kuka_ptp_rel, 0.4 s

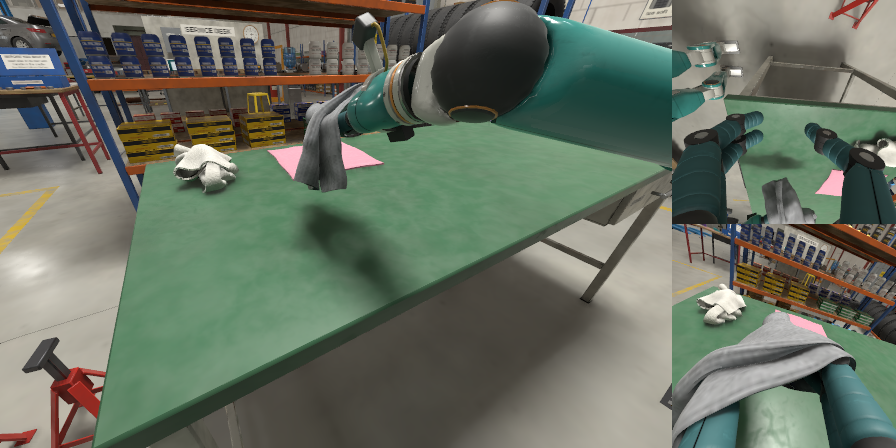R joints 29 57 -32 130 -8 -70 139, 538 -276 985, 95 -10 -28, 1 -93 36, 0, tips 0 -11 145, 12 3 146, -12 5 147. L joints 108 60 -94 93 -64 67 49, 499 129 999, 0 -25 -97, 100 0 0, 45, tips 0 32 145, 12 -30 146, -12 -31 146. Torso joints 476. Base. Head -32 31. Camera 185 -47 1052, 73 -45 -52, -52 -85 0

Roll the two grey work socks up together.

R: PTP_REL {A1 3.72, A2 1.32, A3 -5.65, A4 -0.08, A5 -4.53, A6 -5.50, A7 -10.24}
L: PTP_REL {A1 -0.06, A2 -0.04, A3 -0.02, A4 -0.05, A5 0.01, A6 -0.02, A7 -0.04}
L: GRIP(45.4)
